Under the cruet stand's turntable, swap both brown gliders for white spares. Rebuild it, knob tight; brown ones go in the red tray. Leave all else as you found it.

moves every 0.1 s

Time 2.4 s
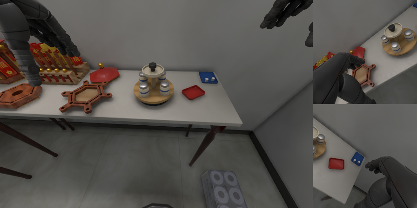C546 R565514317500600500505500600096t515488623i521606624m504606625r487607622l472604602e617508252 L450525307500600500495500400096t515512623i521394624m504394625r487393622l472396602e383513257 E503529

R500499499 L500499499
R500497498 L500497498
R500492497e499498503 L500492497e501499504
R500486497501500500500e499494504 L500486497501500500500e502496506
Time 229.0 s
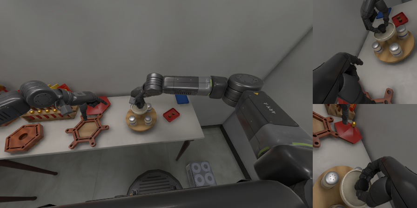C551 R478621351500600500428500570022t516528624i525565625m506565624r490543556l478541551e574566322 L427612333500600500442500419072t515512623i516394624m507456574r490460566l478461560e367555251 E494550

R501499500500521500500m499486494
R501499500501521500500
R501499500501521500500
R501499500500521500500
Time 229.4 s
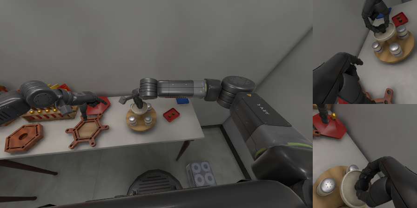C551 R478621351499600500453499588022t516528624i525565625m506565624r490543556l478542551e570569323 L427612333500600500442500419072t515512623i516394624m507456574r490460566l478461560e367555251 E494550

R501499500500521499500
R501499500500521499500
R501499500500520500500e482501501
R501499500500517500500
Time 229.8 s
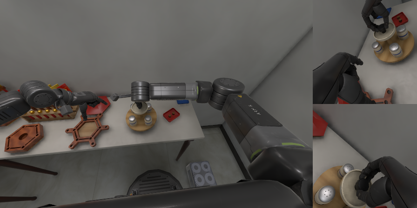C551 R478621351499600500482500598022t515528624i525565625m506565624r490543556l478542551e563571323 L427612333500600500442500419072t515512623i516394624m507456574r490460566l478461560e368555251 E494550

R501499500500514500500
R501499500500512500500
R501499500500512499500
R501499500500512499500
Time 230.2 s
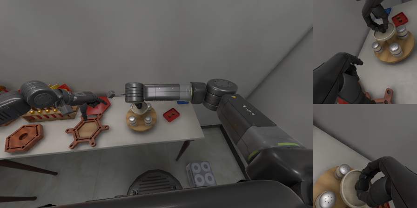C551 R478621351500600500502500600022t514528624i525565625m506565624r490543556l478542551e557572323 L427612333500600500442500419072t515512623i516394624m507456574r490460566l478461560e368555251 E494550

R502499500500511500500t507534486i496484494
R502499500500511500500
R502499500500512499500
R502499500500512499500
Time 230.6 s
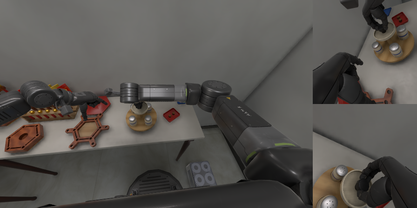C551 R478621351500600500518500598022t513528624i523565625m506566625r490543556l478542551e553573322 L427612333500600500442500419072t515512623i516394624m507456574r490460566l478461560e368555251 E494550

R502499500500512500500e488498500
R502499500500512500500
R502499500500512500500t510534486m500485494
R502499500500512499500
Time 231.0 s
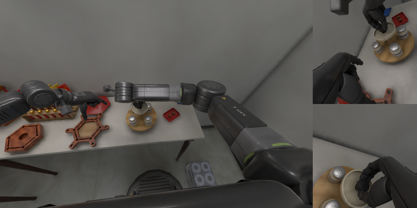C551 R478621351499600500535500594022t512528624i523565625m506566625r490543556l478542551e549573322 L427612333500600500442500419072t515512623i516394624m507456574r490460566l478461560e368555251 E494550

R503499500500512499500e488497499
R503499500499509500500t512534486
R503499500499506500500e494493501
R503499499500505500500t514534485m499484493
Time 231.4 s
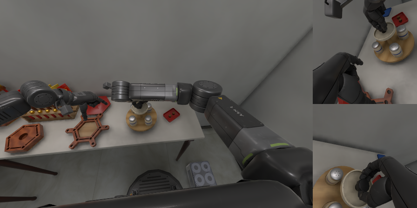C551 R478621351499600500546500589022t511528624i523564625m507566625r490543556l478542551e546572322 L427612333500600500442500419072t515512623i516394624m507456574r490460566l478461560e368555251 E494550

R503499499500505499500e494494501
R502499499500505499500
R502499500500505500500e494495500
R502499500499505500500e495495500
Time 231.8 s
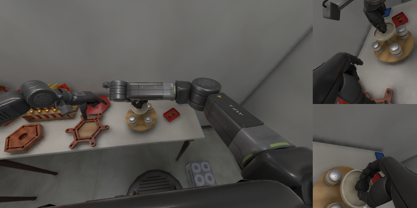C551 R478621351500600500552500586022t512528624i524565625m506566625r490543556l478542551e544570322 L427612333500600500442500419072t515512623i516394624m507456574r490460566l478461560e368555251 E494550

R502499499500505500500
R502499499500505500500t514534485e495496500
R502499500500505500500
R502499500500504499500
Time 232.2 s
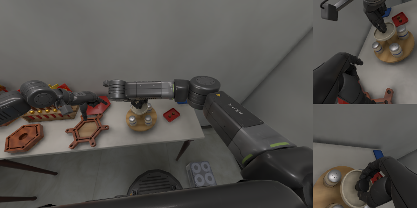C551 R478621351499600500557500582022t512528624i524564625m507566625r490543556l478542551e543569322 L427612333500600500442500419072t515512623i516394624m507456574r490460566l478461560e368555251 E494550

R501499499500500500500t516535485
hold
hold
hold
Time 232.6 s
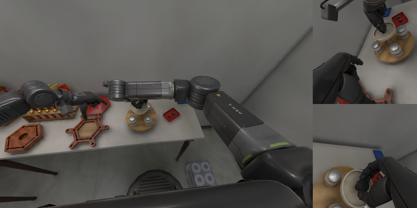C551 R477621351500600500556500583022t512528624i524565625m507566625r490543556l478542551e542569322 L427612333500600500442500419072t515512623i516394624m507456574r490460566l478461560e368555251 E494550

hold
Rt517535485i497483494
R501499499500499500500
R501499499500495500500
R501499499500491500500
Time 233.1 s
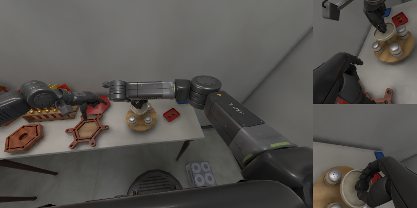C551 R478621351500600500550500586022t514528624i524565625m506566625r490543556l478542551e543568322 L427612333500600500442500419072t515512623i516394624m507456574r490460566l478461560e368555251 E494550

R501499499500488500500
R501499500500489501500t511524492i498488497m499490496
R500499500500492501500t501506499i500497499m500498499
R500499500501495500500t497500500i500500499m500501500
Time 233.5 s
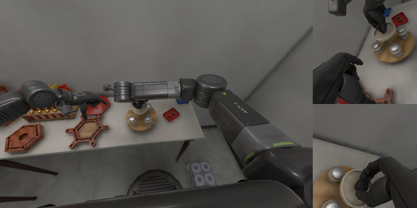C551 R478621351499600500536500593024t516527625i524566625m506566625r490543556l478542551e548568323 L427612333500600500442500419072t515512623i516394624m507456574r490460566l478461560e367555251 E494550

Rt497499499i500501499m501502500
R500499499500500500500t498499499i500502500m500503500
Rt499499499i500502500m500503500
Rt500493500i500506500m500507500r500499502l500499501
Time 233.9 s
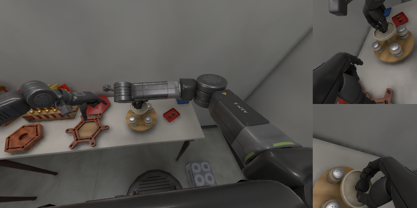C551 R477621351500600500536500593029t514524624i524568625m506569625r490543556l478542551e548567323 L427612333500600500442500419072t515512623i516394624m507456574r490460566l478461560e368555251 E494550

Rt501491500i500509500m500509500r500496504l501497503
Rt501493500i500507500m500506500r500499505l501498506
Rt501497500r500499503l501499503
R501498499r500501505l500500502
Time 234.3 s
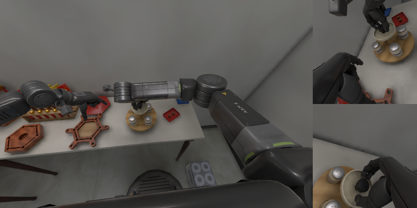C551 R477621351500600500536500593044t515517624i524576625m506577625r490541561l479540555e548567323 L427612333500600500442500419072t515512623i516394624m507456574r490460566l478461560e368555251 E494550

R501492499500497500500l500500502
R502485499500494500500t500497500i500504500m500503500
R503481499500493500500t500491500i500510500m500509500r500500502
R506481498500492501500t500488500i500512500m500512500l500500502e511487503
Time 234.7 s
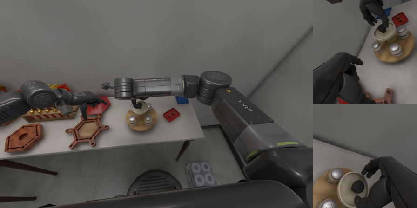C551 R478615351500600500528500596056t515511624i524583625m506582625r490541565l478540557e550565324 L427612333500600500442500419072t515512623i516394624m507456574r490460566l478461560e368555251 E494550

R515481495500491500500r500499501e522487503
R525481492500488500500r500499501e532488502
R532481490500486500500e542489500
R537482488500484500500e549487497
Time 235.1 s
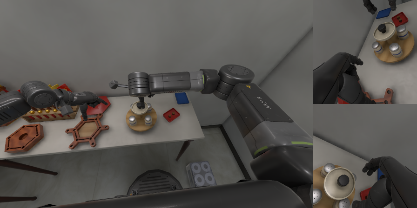C551 R489607347500600501509499600069t515504624i524589625m506589625r490540566l478540559e564560325 L427612333500600500442500419072t515512623i516394624m507456574r490460566l478461560e368555251 E494550

R540483487500483500500l501499501
R541484486499483500500
R541486486499483500500
R541488486500483500500
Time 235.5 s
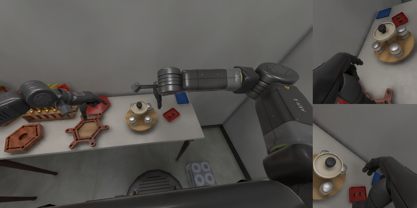C551 R506601342499600500483500599069t515504624i524589625m506589625r490540566l479539560e587555320 L427612333500600500442500419072t515512623i516394624m507456574r490460566l478461560e367555251 E494550

R542489487500483500500
R541491487500484499500e551492469
R537494488500486499500
R530497490500488500500
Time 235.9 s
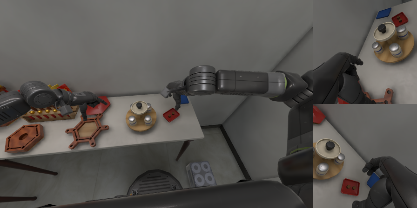C551 R522598337500600501462499592070t515504624i524589625m506589625r490540566l479539560e609553308 L426612333500600500442500419072t515512623i516394624m507456574r490460566l478461560e367555251 E494550

R521502493499491500500
R512504496499495500500
R505502499500498500500
hold
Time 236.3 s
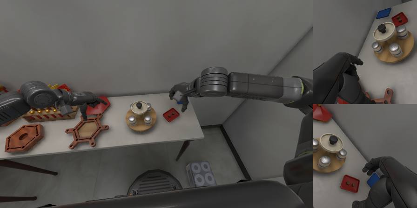C551 R527599336500600500455500589070t515504624i524589625m506589625r490540566l479539560e616554301 L426612333500600500442500419072t515512623i516394624m507456574r490460566l478461560e367555251 E494550

R500500499
R500500499
hold
hold
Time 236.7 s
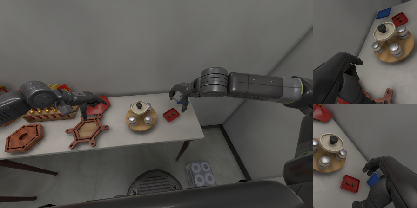C551 R527600336500600500455500589070t515504624i524589625m506589625r490540566l479539560e616554301 L426612333500600500442500419072t515512623i516394624m507456574r490460566l478461560e367555251 E494550

hold
hold
hold
hold
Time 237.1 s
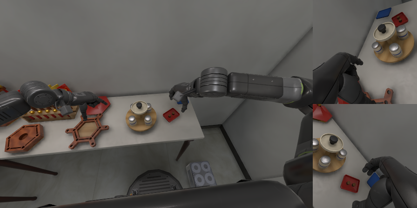C551 R527600336500600500455500589070t515504624i524589625m506589625r490540566l479539560e616554301 L426612333500600500442500419072t515512623i516394624m507456574r490460566l478461560e367555251 E494550

hold
hold
hold
hold
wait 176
done
